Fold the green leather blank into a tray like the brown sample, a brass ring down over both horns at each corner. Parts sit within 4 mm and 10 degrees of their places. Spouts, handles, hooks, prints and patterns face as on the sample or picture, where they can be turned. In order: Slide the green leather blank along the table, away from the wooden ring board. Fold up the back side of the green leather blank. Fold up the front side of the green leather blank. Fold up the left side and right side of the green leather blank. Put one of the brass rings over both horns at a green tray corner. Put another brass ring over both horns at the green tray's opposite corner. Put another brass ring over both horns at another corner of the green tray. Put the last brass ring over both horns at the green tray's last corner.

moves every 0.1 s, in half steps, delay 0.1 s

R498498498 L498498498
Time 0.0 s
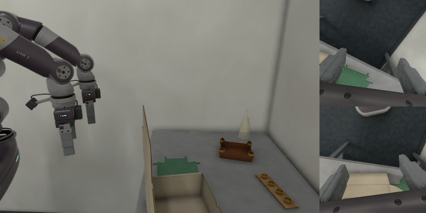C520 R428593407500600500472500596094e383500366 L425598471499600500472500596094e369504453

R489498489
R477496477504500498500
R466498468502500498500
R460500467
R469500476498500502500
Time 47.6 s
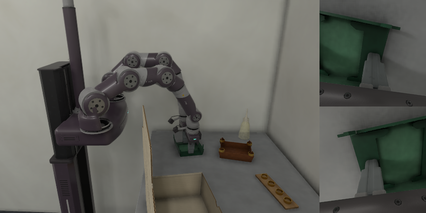C520 R538668521498599512487488598000e500556494 L534669549502599488487512598000e503549556

R496456497
R498460496
R498470496500498500500
R500484496
hold
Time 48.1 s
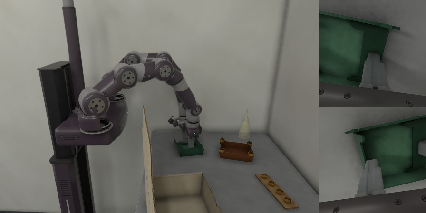C520 R538659521499599512486488598000e498549493 L534669549502599488487512598000e503549556

hold
hold
hold
hold
hold
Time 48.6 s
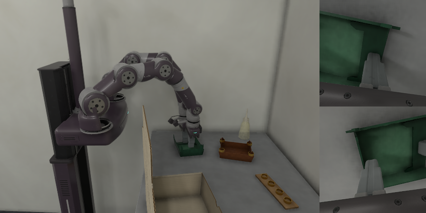C520 R538660521498599512486488598000e498549493 L534669549502599488487512598000e503549556

L498496498
L498488498
L498476498
L500464496
L499458494
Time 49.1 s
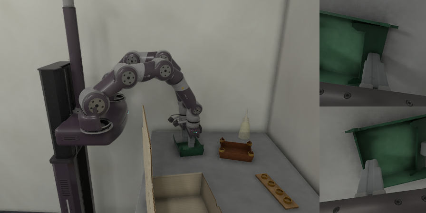C520 R538660521498599512486488598000e498549493 L534664548502599488487512598000e502545556

L497462494500498500500
L497472494
L497484494
L498494496
hold
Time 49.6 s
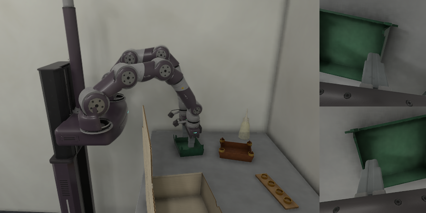C520 R538660521498599512486488598000e498549493 L534659547502599488486512598000e500540555

hold
hold
hold
hold
hold
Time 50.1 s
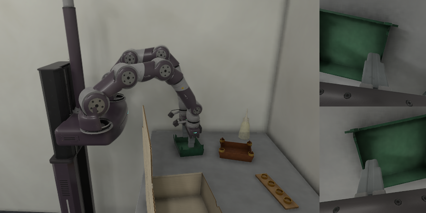C520 R538660521498599512486488598000e498549493 L534659547502599488486512598000e500540555

R482496502504500500500 L512496497496500500500
R464496506508500499500 L527496491492500501500
R445494513516500500500 L543494487488500499500
R431492516520500500500 L552494484484500500500
R428492519520500500500 L558492483484500500500
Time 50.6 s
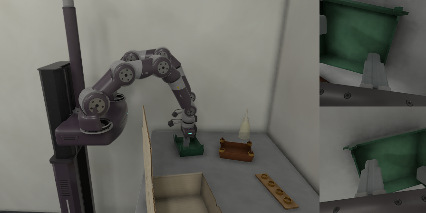C520 R528659523499598522486478597000e495544492 L542659545501598480486520597000e502544557

R432496522518498500500e476484501 L558494481484500500500
R441502529516498500500e481494508 L556496479484500498500
R454510534512500501500 L551502476484498498500
R474518533508500501500 L533512476
R491522529 L513522474
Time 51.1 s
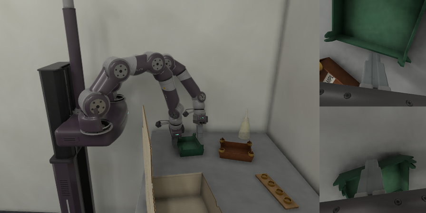C520 R515661530499595532486468594000e489543495 L555660539501595468485532593000e507554558

R502516518 L498520480
R511504507 L490512487
R510498503 L487504493
R508498501 L489500495
R504498500
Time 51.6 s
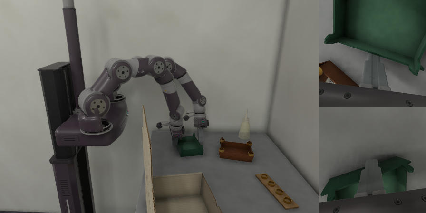C520 R517663533498594533485467593000e491546496 L555663537502595468485532593000e507556556

hold
hold
R498496498 L498498500
R492490497 L502492500
R488466497 L506464501
R487440493498500498510 L506434499
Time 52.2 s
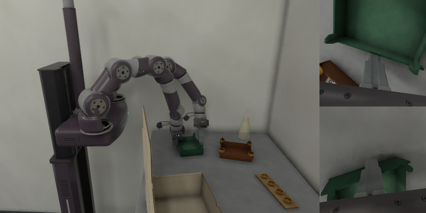C520 R516660533498594533485467593000e490544496 L556660537502595467485532593000e507554556

R498432480496496498507 L502414498500502498500
R510440463494494499510 L493410495502504496500
R528462444490490499500 L483404492505508491500
R538482429486486498507 L472400485508510485500
R543492420484486498500 L466396484508512483500
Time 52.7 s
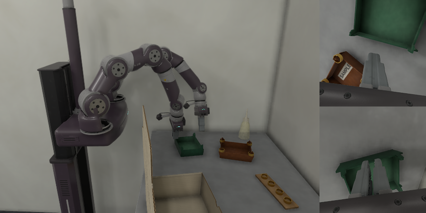C520 R520648525498596528480472594017e489533490 L554640536506595469490531595000e498534555

R543492418484486498507 L462394484508512483500
R543492420483486496500 L462392484510512483500
R543494420483486496507 L464394484510512481500
R545494420481486496500 L464394482510514481500
R545492420481486496507 L464394484508514483500
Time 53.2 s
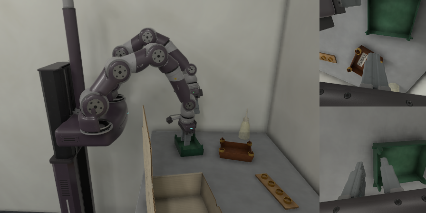C520 R531647505498599515467485593031e494533481 L545613532520595476505524597000e477513552

R545492420483484496500 L464394484508512483500
R545492422483486496503 L464394484510512483500
R537494435486488498500 L464392482510512483500
R525494453490492497500 L464392482508512483500
R513496474 L464392484508512481500
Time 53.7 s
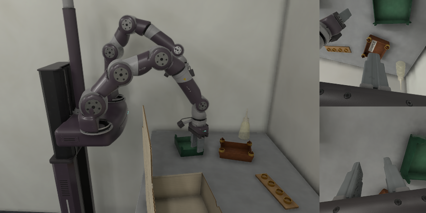C520 R543645486500600502455498590041e498535475 L536583528534592480520513597000e453501552

R505498491496498498500 L464392484510512481500
L464392484510512483500
L464396484508512483500
L470414487506510485500e449486514
L479436490505508489500
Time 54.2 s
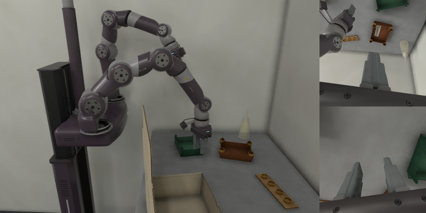C520 R544645485500600500455500589041e498536475 L528559524546587483530503595000e435497556

L489464493
L496488497502502498500
hold
hold
L496498500
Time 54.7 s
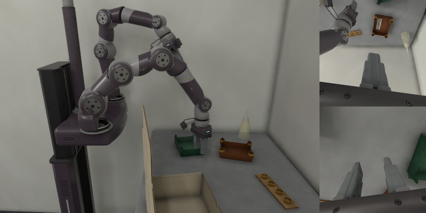C520 R544645485500600500455500589041e498535475 L526553523549586483533500594000e433496557

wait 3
L498498500
hold
L496498500
hold
R498494498 L496496500
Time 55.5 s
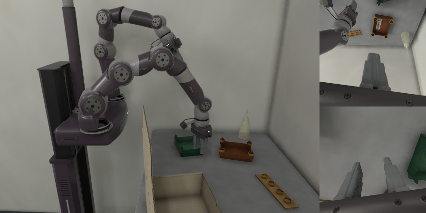C520 R544645485500600500455500589041e498535475 L526552523549586483533500594000e433496557

R498486498e500488498 L498486500e502488500
R498472500e502474500 L498472500e502474500
R498460500e502462500 L498460500e502460500
R498450500e498454498 L496450500e502456500
R498442500e496450498 L498444498e502454500
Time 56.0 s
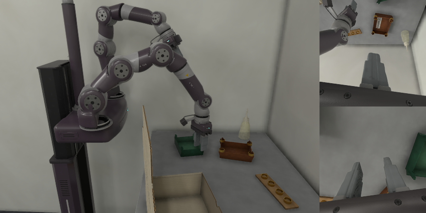C520 R544639485500600500455500589041e498528475 L526546524549586483533500594000e432489557

R498448500e498452498 L498448498e502456500
R498454500e502458500 L498454500e502456500
R498458500e502460500 L498456500e500456500
R498456500e502458500 L498456500e502456500
R498456500e502458500 L496456498e500456500
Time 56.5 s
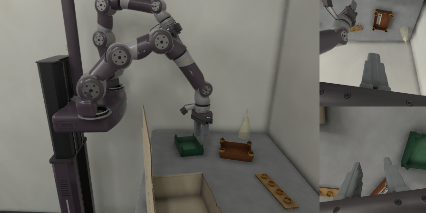C520 R544625485500600500455500589041e498516475 L526532523549586483533500594000e433478557

R498454498e500456498 L496454498e500456500
R498454498e502458498 L496454500e502456500
R498454500e502456500 L498454500e502456500
R498454500e502458500 L498454500e502456500
R498456500e500458500 L498456500e502456500
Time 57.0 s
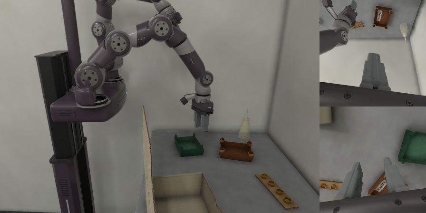C520 R544614485500600500455500589041e498504475 L526522523549586483533500594000e433466557

R498462500e502462500 L498462500e502456500
R498472500e506470499 L496472498e502462500
L496486498e502478500
hold
hold
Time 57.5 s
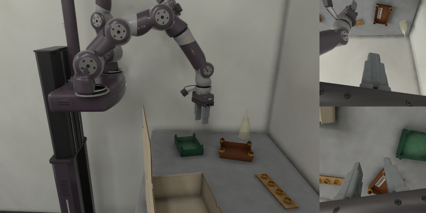C520 R544608485500600500455500589041e498498475 L526515523549586483533500594000e433459557

hold
hold
hold
B505498507
B513495521
B524491537
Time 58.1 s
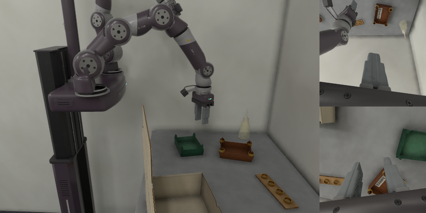C520 R546607487501600500453501588041e501498476 L526515525549585484531500595000e434459556

B533488551
R508502497 B541486562
B546484570
B548484573
B548484573
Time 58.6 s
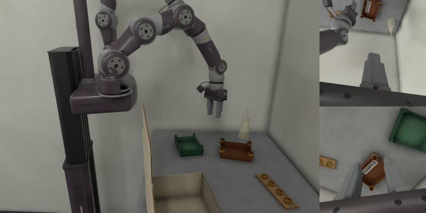C520 R567608506500600500436500577041e528498489 L541515540551586494512500599000e444459552

B545485569
B539486561
B531489549
B522492534
B512496518
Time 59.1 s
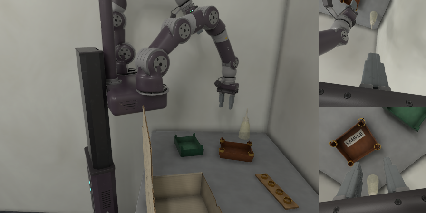C520 R585608533500600500421500561041e548498505 L553515560551586505490500599000e453459551

hold
hold
hold
hold
hold
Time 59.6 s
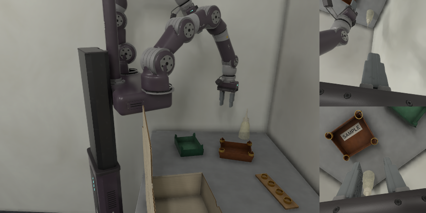C520 R585607535500600500420500560041e549498507 L552515562551585506488500599000e454459551

hold
hold
hold
R497498494
R504508479500506500500 L496498498
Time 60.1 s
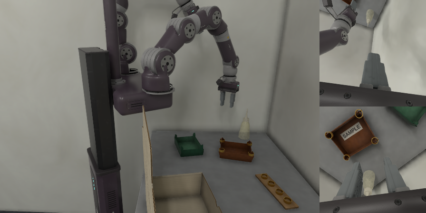C520 R586608536500600500420500560041e549498506 L553515562551586506488500599000e454459551

R513524460500512500500
R524540435500518500500
R534552413500524500500
R534556401500526500500
R534556399500526500500
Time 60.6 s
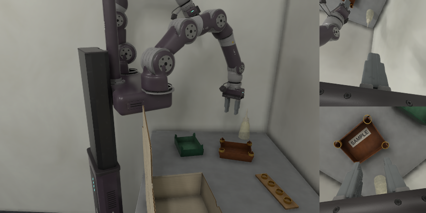C520 R592617521499600500430500571041e558504498 L553515563551586506488500599000e454459551

R534556401500528498500
R532556401500528498500
R535556403500528498500
R535556403500526498500
R537558403498526498500
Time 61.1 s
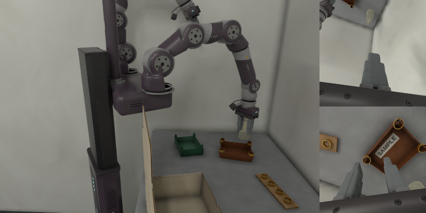C520 R602634493499600501451499587041e568516483 L553515562551586506488500599000e454459551

R535560403498526498500
R531562410498524498500
R528562418500522498500
R526566428500520498500
R523566439498516498500
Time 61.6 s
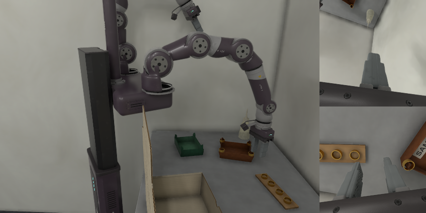C520 R610649473499600501468499595041e573534468 L553515562551586506488500599000e454459551

R517556454498512498500
R510540469
R504520483500504498500
hold
hold
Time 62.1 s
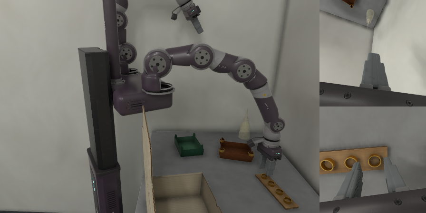C520 R614660463499600500476499597041e574545463 L553515562551586506488500599000e454459551

hold
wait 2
R498498502
hold
R498496502
R498496502
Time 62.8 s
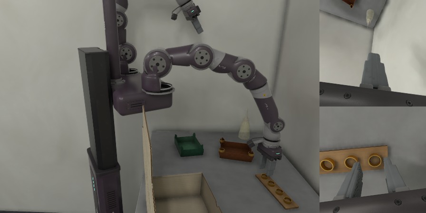C520 R614660464500600500476500597041e574545464 L553515562551586506488500599000e454459551

hold
hold
R498508502
R498518504
R499528506
R499532506
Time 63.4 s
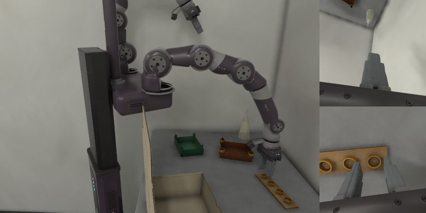C520 R614663465500600500476500597041e573549464 L553515562551586506488500599000e454459551

R497526504
R498514502
hold
R496500500
hold
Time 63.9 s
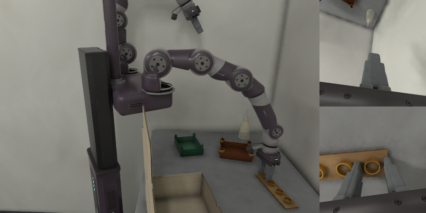C520 R614667465500600500476500597041e573554464 L553515562551586506488500599000e454459551

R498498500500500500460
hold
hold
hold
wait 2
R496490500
